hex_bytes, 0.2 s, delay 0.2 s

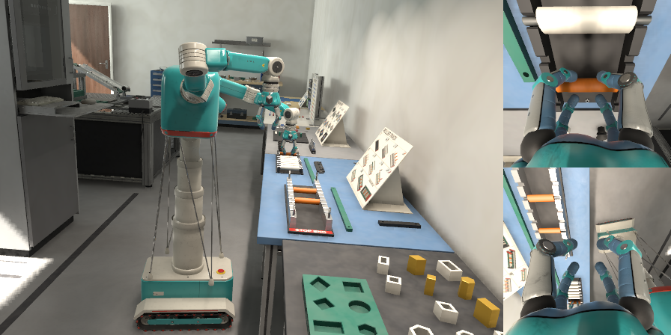R 77 256 1481, 1 100 0, -65 1 76, 42, tips 0 -28 123, 28 0 123, 0 27 123, -27 0 123. L 237 520 2191, 0 100 0, -75 0 -66, 42, tips 0 28 123, 28 0 123, 0 -28 123, -27 0 123. Base. Camera 559, 2 27 96, 100 -6 0

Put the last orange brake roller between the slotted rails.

800800800800800800AA48008008008008008008008008008008008008007FD807800800800DD58007C47DB7A38007D48008617D58618007D5800800800
